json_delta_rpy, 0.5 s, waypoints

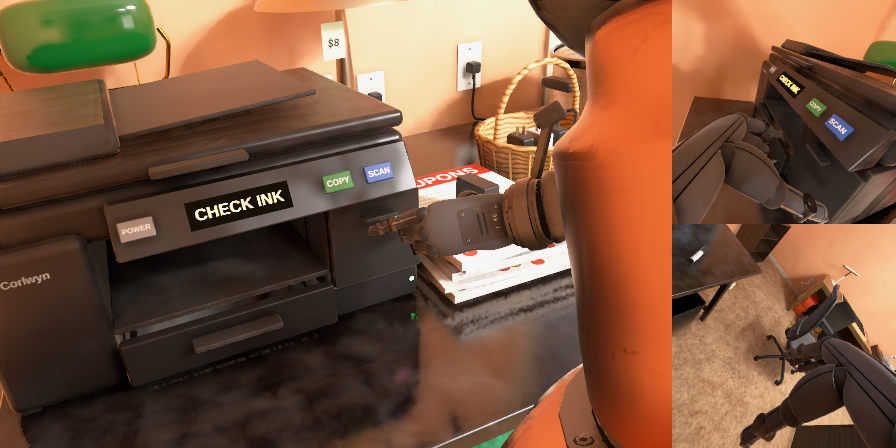R 454 91 331, 0 0 -100, 100 0 0, 81, tips 13 -10 103, 18 89 104, 3 90 105, -11 90 102. L 128 536 155, 0 91 -42, 100 0 1, 60, tips 12 10 103, 13 -88 104, 5 -37 63, -8 -34 55. Camera -138 65 424, 31 84 -45, 92 -38 -8

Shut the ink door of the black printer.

{"right": {"position": {"x": -0.1, "y": 0.1, "z": 0.0}}, "left": {"position": {"x": 12.5, "y": -36.5, "z": 4.7}, "rotation": {"roll": 0.1, "pitch": 0.0, "yaw": 0.1}, "thumb": {"thumb_x": 0.1, "thumb_y": 0.6, "thumb_z": -0.2}, "index": {"index_x": 0.1, "index_y": -0.3, "index_z": -0.1}, "middle": {"middle_x": 0.0, "middle_y": -0.1, "middle_z": 0.4}, "ring": {"ring_x": 0.0, "ring_y": -0.1, "ring_z": 0.5}}}
